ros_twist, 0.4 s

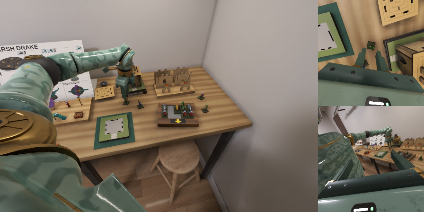R 352 -135 1198, -18 98 -7, 98 17 -12, 110. L 446 557 920, -7 14 -99, 87 49 0, 29. Base. Head 41 44. Camera 127 54 1382, 54 47 -69, 66 -76 0

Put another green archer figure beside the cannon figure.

right_twist: {linear: {x: 0.000, y: 0.000, z: 0.000}, angular: {x: 0.00, y: 0.00, z: 0.00}}
right_gripper: {position: 0.110}
left_twist: {linear: {x: -0.003, y: 0.010, z: -0.050}, angular: {x: 0.00, y: 0.00, z: 0.04}}
left_gripper: {position: 0.029}
cmd_vel: {linear: {x: 0.000, y: 0.000}, angular: {z: 0.000}}
head: {pan: 0.00, tilt: 0.00}
